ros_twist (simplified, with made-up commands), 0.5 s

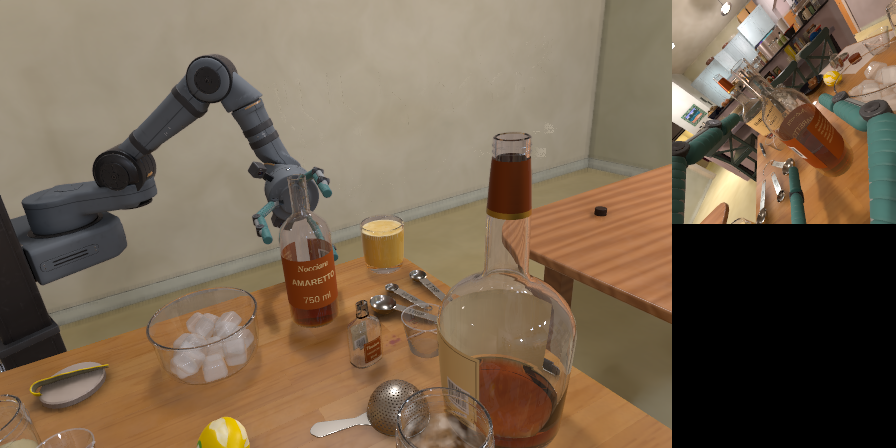R 272 -593 1065, -51 -85 -11, -86 52 -1, 128. Base. Camera -188 -1131 1364, 64 67 -38, 69 -72 -10

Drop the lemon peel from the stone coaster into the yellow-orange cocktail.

twist: {linear: {x: -0.100, y: 0.161, z: 0.055}, angular: {x: -0.07, y: -0.34, z: -0.38}}
gripper: {position: 0.128}
cmd_vel: {linear: {x: 0.000, y: 0.000}, angular: {z: 0.000}}
